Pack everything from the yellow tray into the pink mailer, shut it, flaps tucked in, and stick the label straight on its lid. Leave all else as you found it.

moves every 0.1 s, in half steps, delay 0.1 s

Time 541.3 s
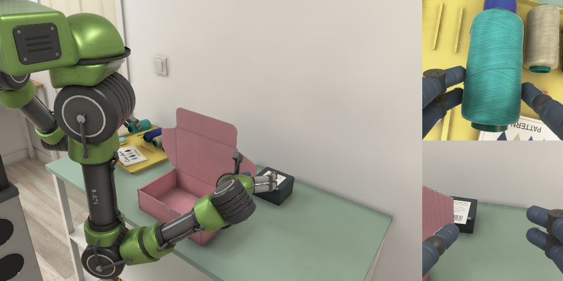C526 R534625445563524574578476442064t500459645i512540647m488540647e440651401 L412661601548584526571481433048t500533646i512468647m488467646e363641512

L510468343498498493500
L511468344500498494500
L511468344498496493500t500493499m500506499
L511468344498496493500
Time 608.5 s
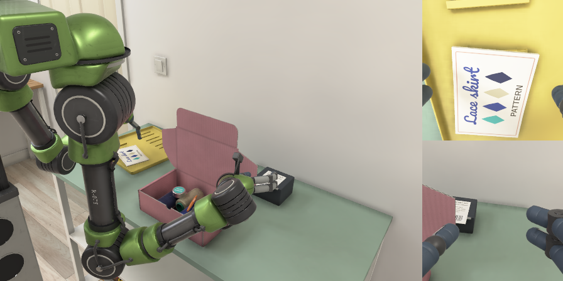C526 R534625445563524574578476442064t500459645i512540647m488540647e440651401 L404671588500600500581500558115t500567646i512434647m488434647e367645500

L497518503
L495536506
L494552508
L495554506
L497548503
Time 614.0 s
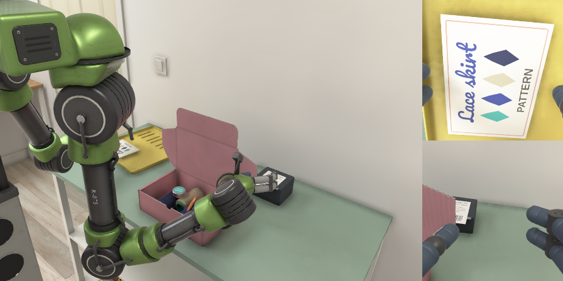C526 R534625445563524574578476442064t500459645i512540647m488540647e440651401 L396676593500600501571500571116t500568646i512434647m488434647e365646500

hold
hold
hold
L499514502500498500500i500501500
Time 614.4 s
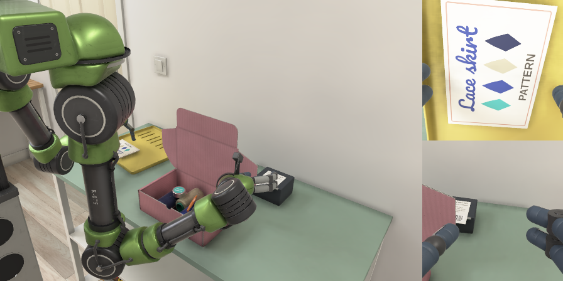C526 R534625445563524574578476442064t500459645i512540647m488540647e440651401 L397676593500600500571500571116t500568646i512434647m488434647e366646500

L499528504t500499500
L497536503500498500500
L497530503
L497520500i500499500
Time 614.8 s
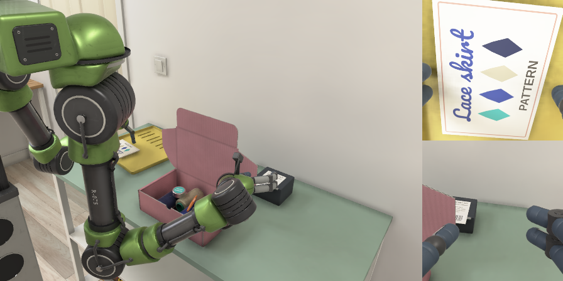C526 R534625445563524574578476442064t500459645i512540647m488540647e440651401 L397682593500600500570500572114t500567646i512435647m488434647e365646499

hold
hold
Lt500497500i500504500m500504500
Lt500489500i500512500m500512500
Lt500489500i500512500m500512500
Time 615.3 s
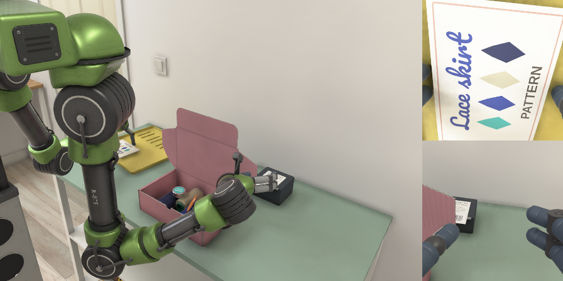C526 R534625445563524574578476442064t500459645i512540647m488540647e440651401 L397683594500600500570500572111t500565646i512436647m488436647e365646499

Lt500489500i500511500m500511500
Lt500500501i500500501m500500501
Lt500496501i500502501m500502501
Lt500492502i500505502m500505502
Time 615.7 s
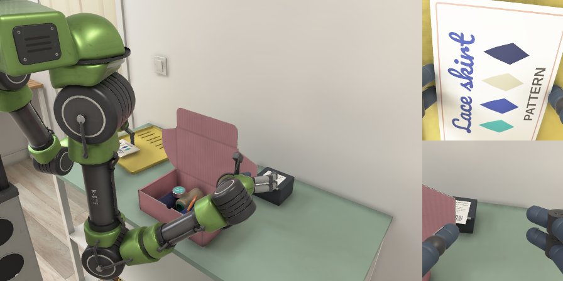C526 R534625445563524574578476442064t500459645i512540647m488540647e440651401 L397683594500600500570500572102t500561646i512441647m488442647e365646499

Li500506501m500506501
Lt500491501i500507501m500508501
Li500508501
hold
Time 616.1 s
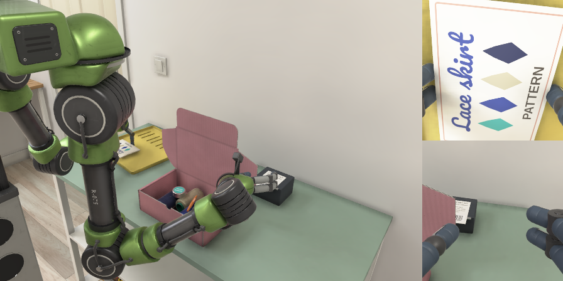C526 R534625445563524574578476442064t500459645i512540647m488540647e440651401 L397683594500600500570500572100t500559646i512442647m488442647e365646499

hold
L502474491501502498500
L507448477500506497500
L519436440500518497500
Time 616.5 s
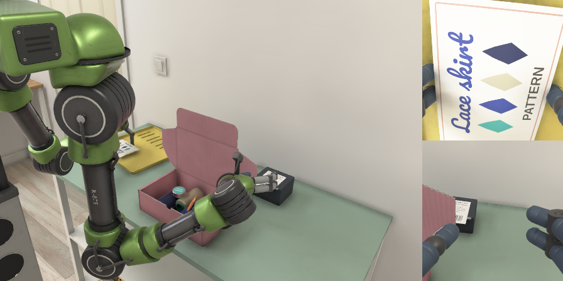C526 R534625445563524574578476442064t500459645i512540647m488540647e440651401 L397681593500600500570500571099t500559646i512442647m488442647e365646499

L531440401500530497500
L543450369500542497500
L547454354500546497500
L548458350498548496500
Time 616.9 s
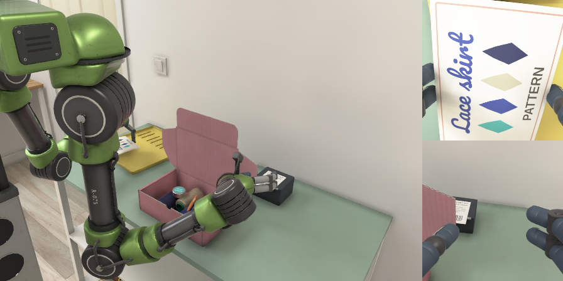C526 R534625445563524574578476442064t500459645i512540647m488540647e440651401 L403671576502600501582498557099t500559646i512442647m488442647e364649488

L550460348498548496500
L550462348497550497500
L551462350497550497500
L560466352498548496500
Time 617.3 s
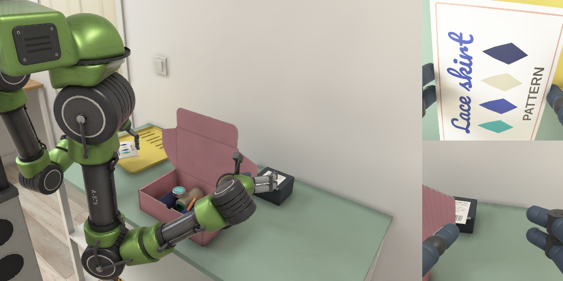C526 R534625445563524574578476442064t500459645i512540647m488540647e440651401 L412664550503600500595497531099t500559646i512442647m488442647e361651475

L573470358498546496500
L590478366500544497500
L602486377498542499500
L611490381501542498500
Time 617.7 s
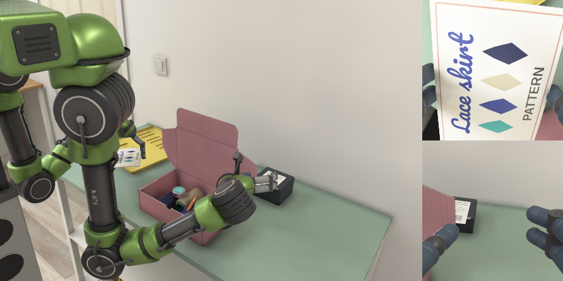C526 R534625445563524574578476442064t500459645i512540647m488540647e440651401 L425659526504600499600496504099t500559646i512442647m488442647e360651470

L615492382501542498500
L615492382501540498500
L616490381501540498500
L618490382501540498500
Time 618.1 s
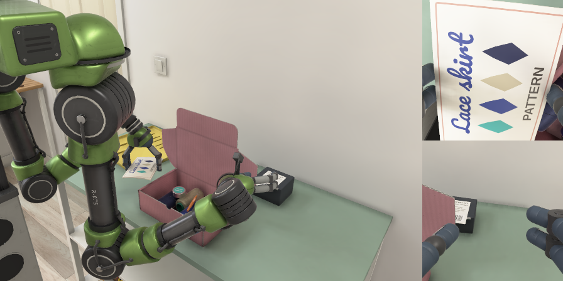C526 R534625445563524574578476442064t500459645i512540647m488540647e440651401 L445658505504600500598496479099t500559646i512442647m488442647e366651472

L618490382501540498500
L620492386501540498500
L623496392501538498500
L635502412504536498500
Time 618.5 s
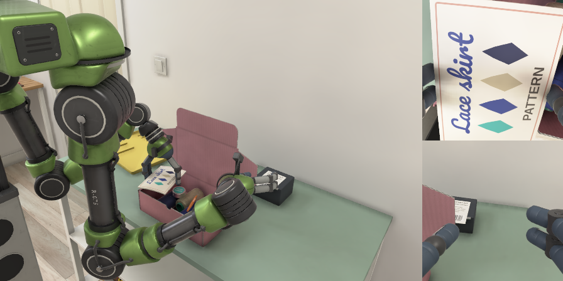C526 R534625445563524574578476442064t500459645i512540647m488540647e440651401 L465656486503600501590497456099t500559646i512442647m488442647e381649474

L639510434506530500500
L622530461506522500500
L593548479506516500500
L553556493
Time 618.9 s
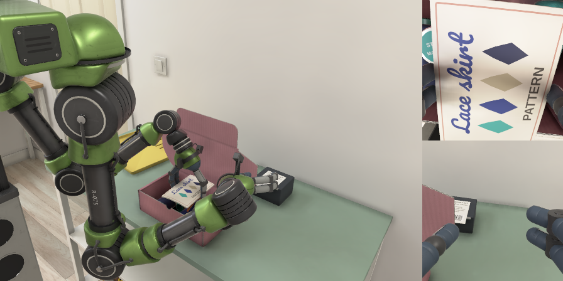C526 R535625445563524574578476442064t500459645i512540647m488540647e440651401 L488660475503600503581500441099t500559646i512442647m488442647e397643473

L524550497
L506534500
hold
hold
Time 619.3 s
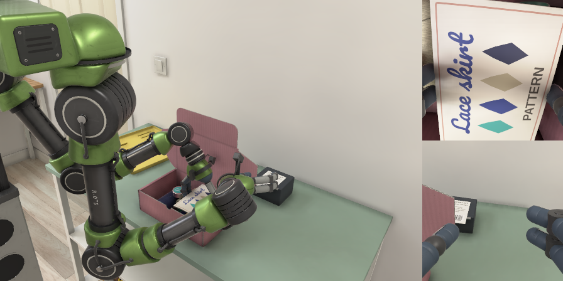C526 R534625445563524574578476442064t500459645i512540647m488540647e440651401 L493668474503600504579500439099t500559646i512442647m488442647e397643473

hold
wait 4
L497496500
hold
hold
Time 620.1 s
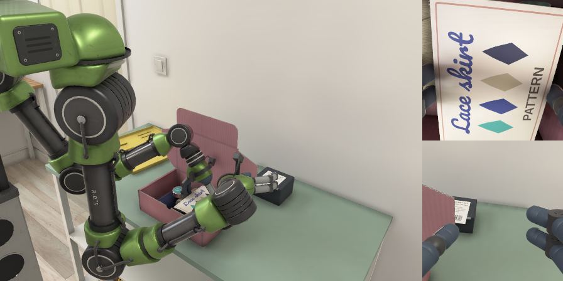C526 R535625445563524574578476442064t500459645i512540647m488540647e440651401 L493668474503600504579500439099t500559646i512442647m488442647e397643473

L497498500
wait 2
Lt500496500i500503500m500504500
Lt500501500i500500501m500500501
Lt500501500i500498500m500498500
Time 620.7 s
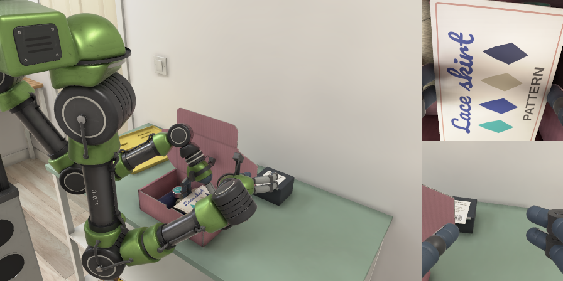C526 R535625445563524574578476442064t500459645i512540647m488540647e440651401 L493668475503600504579500439101t500560646i512441647m488441647e397643473

Lt500502500i500497500m500497500
Lt500503501i500497500m500497500
Li500497500m500497500
Lt500503500
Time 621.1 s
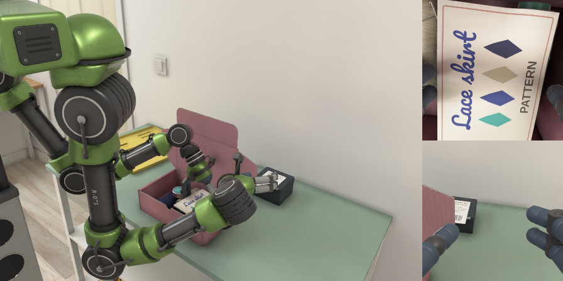C526 R535625445563524574578476442064t500459645i512540647m488540647e440651401 L493668475503600504579500439108t500563646i512438647m488438647e397643473

Lm500498500
Li500499499
Lt500501500
L496490499t500501500
L496476499i500499500
L497462500
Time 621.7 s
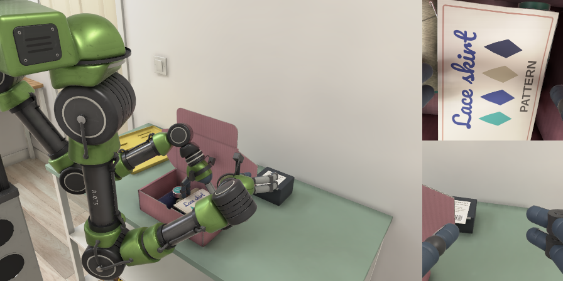C526 R535625445563524574578476442064t500459645i512540647m488540647e440651401 L493666474503600504579500439112t500565646i512436646m488436647e397643473

L498456499
L498464499
L497478500
L497490500
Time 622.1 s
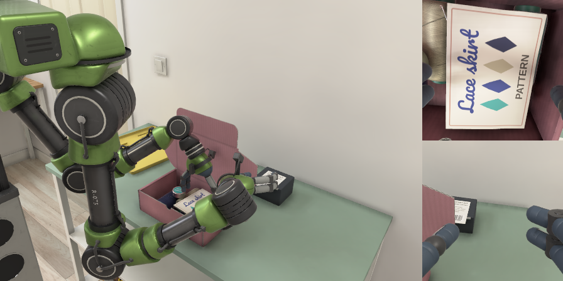C526 R535625445563524574578476442064t500459645i512540647m488540647e440651401 L493660474503600504579500439113t500565646i512436647m488436647e399642473

hold
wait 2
R497496500 L497496500
R497486500e500488500 L497488500e502488501
R497474500e500474500 L497474500e502474501
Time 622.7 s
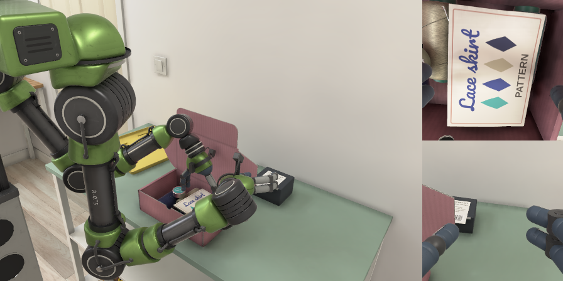C526 R535625445563524574578476442064t500459645i512540647m488540647e440651401 L493660475503600504579500439113t500565646i512436647m488436647e400641473

R497458500e500458500 L498458499e500458500
R496446499e503452500 L498446499e503450500
R496434499e508450499 L497436500e507446501
R498438499e508450499 L497438500e504448501
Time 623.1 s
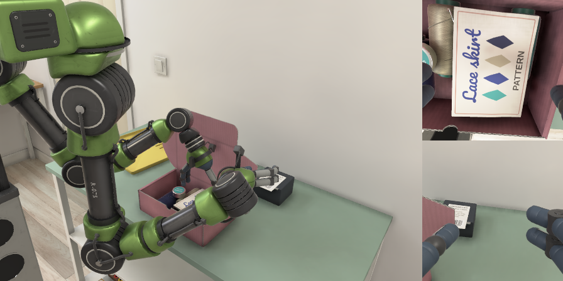C526 R534617445563524574578476442064t500459645i512540647m488540647e440643401 L493652474503600504579500439113t500565646i512436647m488436647e400633473

R498444499e506450500 L497444500e503448500
R497448500e500450500 L496448499e502448501
R497448500e500450500 L496448499e502448501
R497450500e500450500 L496450499e500450500
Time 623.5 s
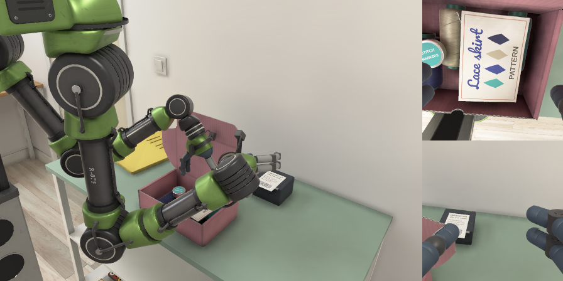C526 R535607445563524574578476442064t500459645i512540647m488540647e441634400 L493642475503600504579500439113t500565646i512436647m488436647e400624473

R497450500e500450500 L497450500e500450500
R496448499e500450500 L497450500e502450501
R496448499e500450500 L497450500e502448501
R496448499e500450500 L498448499e502448501
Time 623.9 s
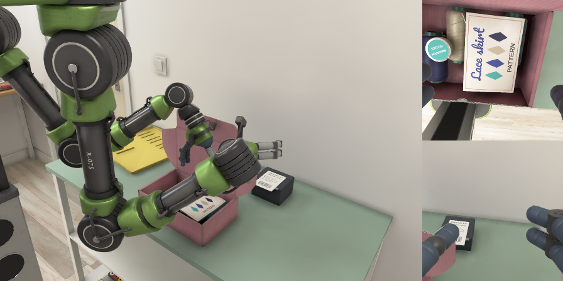C526 R535598445563524574578476442064t500459645i512540647m488540647e441626400 L493634475503600504579500439113t500565646i512436647m488436647e400616473

R497448500e500450500 L498448499e502448501
R497448500e500450500 L497448500e502448501
R497448500e500450500 L497450500e500450500
R497452500e497450500 L496454499e499450502
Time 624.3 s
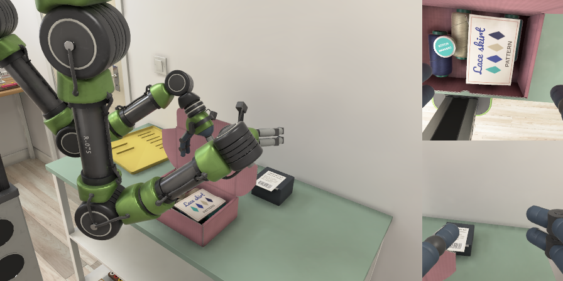C526 R535590445563524574578476442064t500459645i512540647m488540647e441617400 L493625475503600504579500439113t500565646i512436647m488436647e400607473

R496462499e492450501 L496462499e496452499
R496476499e492464501 L496476499e496466499
L497488500
hold
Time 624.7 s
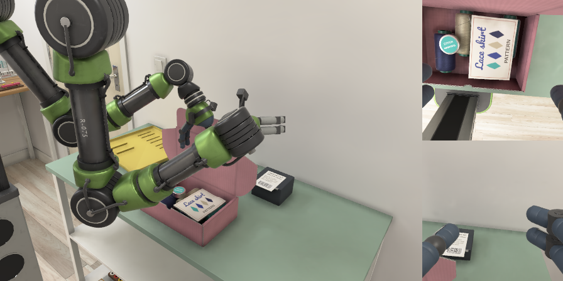C526 R534584445563524574578476442064t500459645i512540647m488540647e439610401 L493619474503600504579500439113t500565646i512436647m488436647e399600473

hold
B499499500
B495493500
B487482499
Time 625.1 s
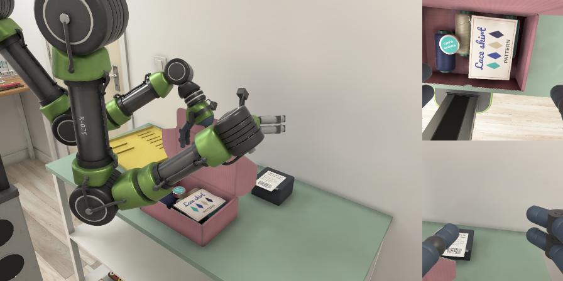C526 R535584444563524574578476442064t500459645i512540647m488540647e440610399 L493619474503600504579500439113t500565646i512436647m488436647e400600472

B478470499
B471461498
B467456498
B466454498
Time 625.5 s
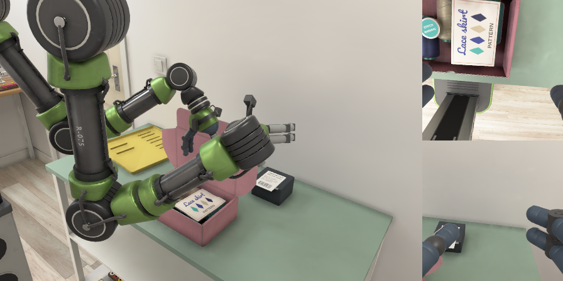C526 R540583424563524574577476442064t500459645i512540647m488540647e445610381 L498619454504600504579500439113t500565646i512436647m488436647e405600453

B468457498
R498498509 B473464499
B481475499
B491488500
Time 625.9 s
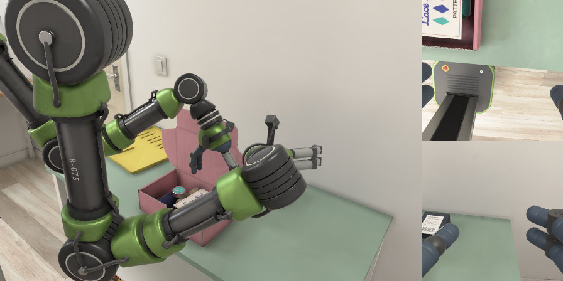C526 R546584403563524574577476441064t500459645i512540647m488540647e450610361 L504619433503600505579501438113t500566646i512436647m488436647e410600434

hold
hold
hold
hold
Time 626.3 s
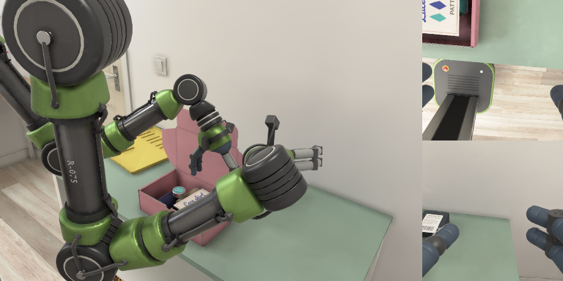C526 R545583405563525573577475442064t500459645i512540647m488540647e450610361 L503619436504600504579500438113t500566646i512436647m488436647e411600434

hold
hold
hold
hold
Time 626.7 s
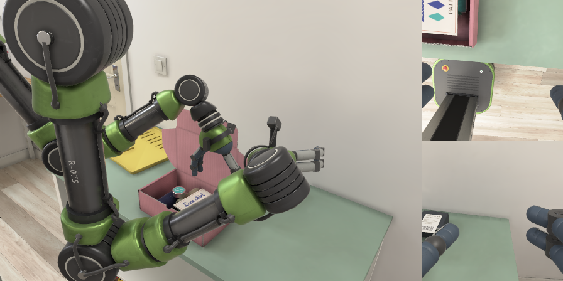C526 R546584403563524574577476441064t500459645i512540647m488540647e450610361 L504619433503600505579500438113t500566646i512436647m488436647e411600433

hold
hold
hold
hold
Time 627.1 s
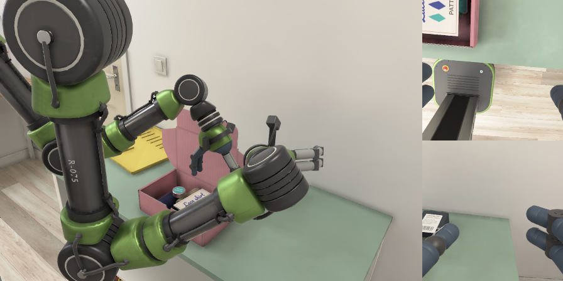C526 R546583404563524573577476441064t500459645i512540647m488540647e450610361 L504619434503600504579500438113t500566646i512436647m488436647e411600433

R493508515497496503500 L485498521503504497500t500496500i500505500m500504500
R488518537492492506500 L469498550506508492500t500489500i500512500m500511500
R482530563487486510500 L451498584510512488500t500489500i500512500
R479540581484484513500 L439498608514516486500t500489500i500512500m500511500
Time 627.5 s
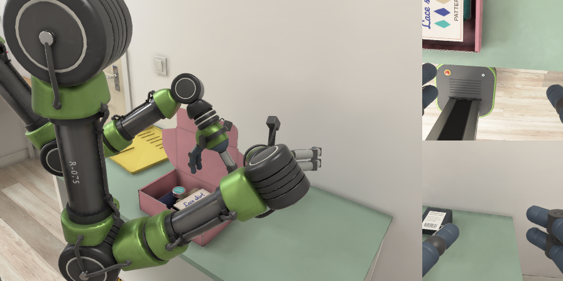C526 R544587409559529575580476445064t500459645i512540647m488540647e451610360 L500619441507599507576499435095t500557646i512445647m488444647e407602435

R477546593483480514500 L430500622516518484500t500489500i500512500m500511500
R476550597482480516500 L429500626516518484500t500489500i500512500m500511500
R475552599480478517500 L428498627516520484500t500490500i500505500m500510500
R475554602479478519500 L428498627517520486500t500496500i500505500m500504500
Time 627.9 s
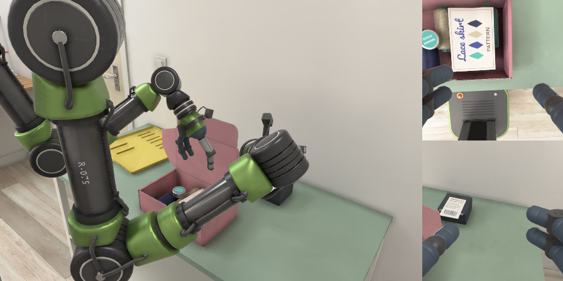C526 R541596426547543577588479458064t500459645i512540647m488540647e456610360 L489619463518597515568498427071t500545646i512457647m488456647e396606439

R475552602481478520500 L428498627518520484500t500501500i500501500m500500499
R477552603482480522500 L430500629518518481500t500497500i500504500m500502500
R475554602484480523500 L430500629519516480500t500498500i500502500
R475554602485482524500 L430502629522516477500t500497499i500502500m500502500
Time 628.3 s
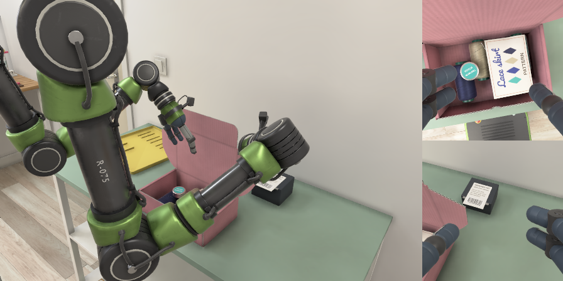C526 R537606444531557577595487472064t500459645i512540647m488540647e465610364 L477619486531592522559499419066t500542646i512460647m488458647e388607443

R475554602485482524500 L431502630522516474500m500502500
R475552602485482524500 L434504630523516472500m500501500
R478552599485484521500 L438510631520518470500
R480550593486486517500 L446516627516522469500
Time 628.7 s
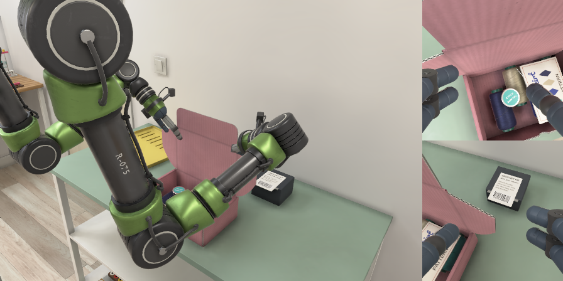C526 R532616463514567573598499483064t500459645i512540647m488540647e475607373 L466619510549583529551500414064t500541645i512460647m488460647e382608446

R483542577488490511500 L462520611511524471500
R486532558492492506500 L477522587505524475500
R490518534495496503500 L488516552503516484500
R494508513
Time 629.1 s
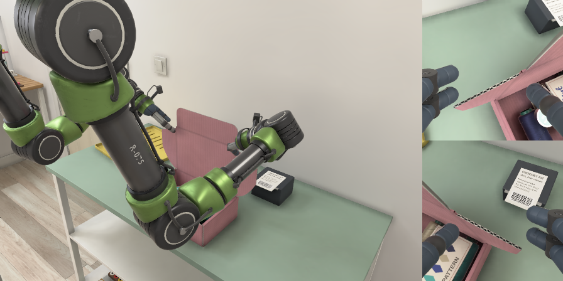C526 R530623474506572569599503488064t500459645i512540647m488540647e479605380 L462623527565572524538497408064t500541645i512460647m488460647e382606454

hold
hold
L500498497500500500500
hold
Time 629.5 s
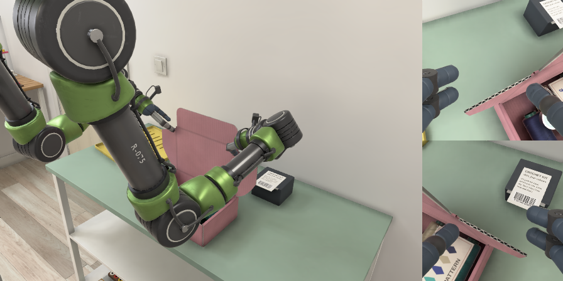C526 R529623475506572569599504488064t500459645i512540647m488540647e479605380 L461623527565572524537497407064t500541645i512460647m488460647e382606455

hold
L498498499
hold
L498498496
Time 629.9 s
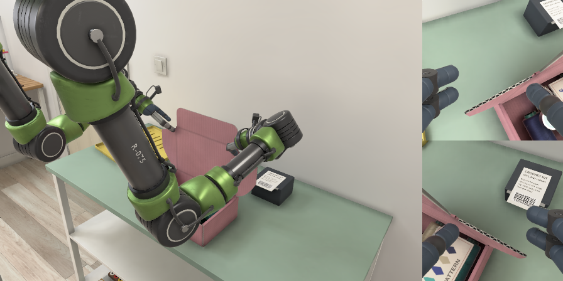C526 R530623475506572569599503488064t500459645i512540647m488540647e480605380 L461623527566572524537497407064t500541645i512460647m488460647e382606455

R497496497
hold
hold
hold
R493506502 L504506493
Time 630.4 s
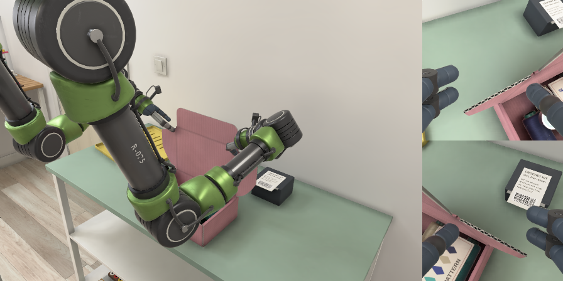C526 R529623475506572569599503488064t500459645i512540647m488540647e479605380 L461623527566572524537497407064t500541645i512460647m488460647e382606455

R488516505 L507516488
R482526509 L513526482
R481528510502500501500t500501500i500499500m500499500 L515528482498496499500t500499501
R484520507501514514500t500504500i500497500m500497500 L511520486485484496500t500496500i500503500m500503500
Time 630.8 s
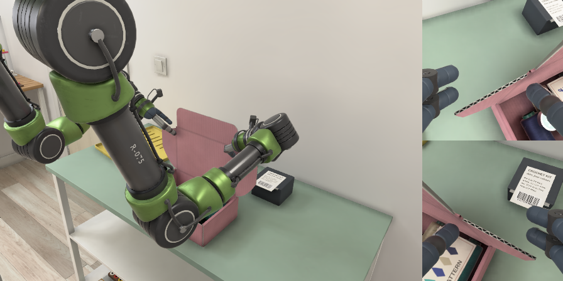C526 R527627476506572569599504488064t500459645i512540647m488540647e478605379 L463627525566572524538496407064t500541645i512460647m488460647e382606453

R489506501502528533500t500506500i500495500m500495500 L505506488469470490500t500494500i500505500m500504500
R492492494500546550500t500504500i500497500m500497500 L495492491452456486500t500496500i500503500
R492484488497554560500t500499500i500501500m500501500 L489484488442446486500t500501500i500499500m500500499
R489486485496558561500t500496500i500504500m500503500 L487486484439442489500t500505500i500497500m500498500
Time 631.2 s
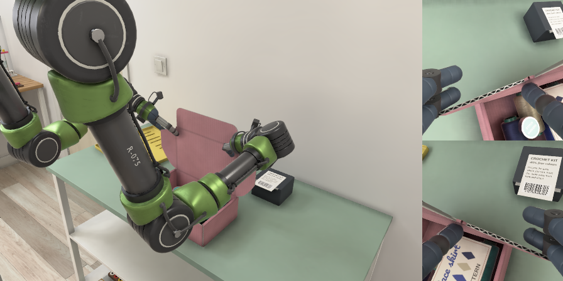C526 R525627476503573568590527466057t500463645i512537647m488537647e475607376 L464627523565573521557472422057t500537645i512463647m488462647e379607449

R486488486494558557500i500503500m500502500 L488488483445442491500t500504500m500499500
R483492486496558546500 L491492480455444491500
R480494486498558534500t500501500i500499500m500499500 L492496478465444492500t500499500i500501500
R479498488500558528500t500505500i500496500m500496500 L494498476472444493500t500495500i500504500m500504500
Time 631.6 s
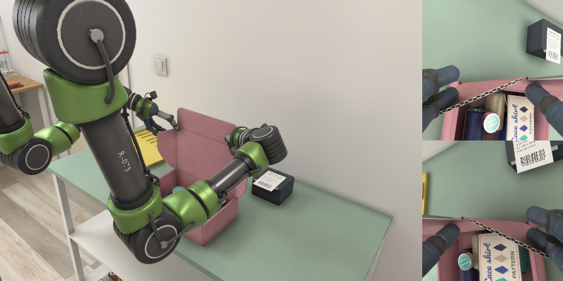C526 R523626474504577564562549438062t500460645i512539647m488540647e468609371 L462626520561576521576451457062t500540645i512461647m488460647e376609441

R475498490501552521500t500507499i500495499m500495499 L496500473478448495500t500493499i500505499m500505499
R465500495499532502500t500504500i500497500m500497500 L502500466497468503500t500496500i500503500m500503500
R456502500495508481500t500501500 L512502458518490510500t500500501
R453506503493492465500t500497501i500502501m500499500 L516504453533508517500t500503501i500498500m500501500
